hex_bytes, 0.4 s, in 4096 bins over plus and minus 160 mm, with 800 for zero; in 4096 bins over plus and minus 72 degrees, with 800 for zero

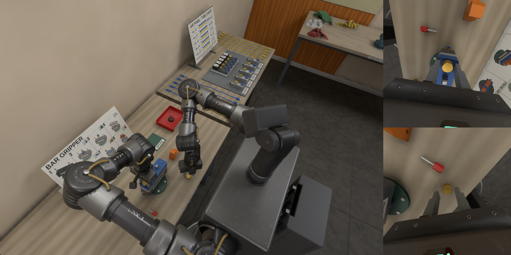R 79 1046 558, 0 100 0, 96 0 28, 37. L -128 950 457, 0 100 0, -85 0 52, 34. Base. Camera 1886, 7 76 64, 100 -9 0

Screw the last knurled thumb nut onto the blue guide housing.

800800800800800800A998058088007FD8032DBCE5800800800
